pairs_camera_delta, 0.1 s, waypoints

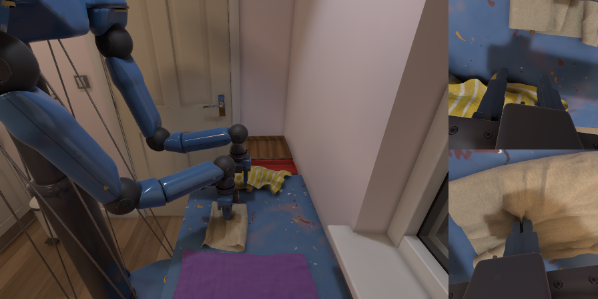R 11 251 885, 5 87 48, -11 49 -87, 2. L 62 137 978, 5 87 48, -99 -1 12, 41. Base. Camera 1504, -5 -87 -48

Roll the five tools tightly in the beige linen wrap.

R: position x=-7 y=+4 z=+3 rotation rx=-1.1 ry=+5.3 rz=-9.4 grip=+1 | L: position x=+0 y=+0 z=+0 rotation rx=-0.1 ry=+0.1 rz=-0.3 | base forward=+0 left=+1 turn_left=+0.0
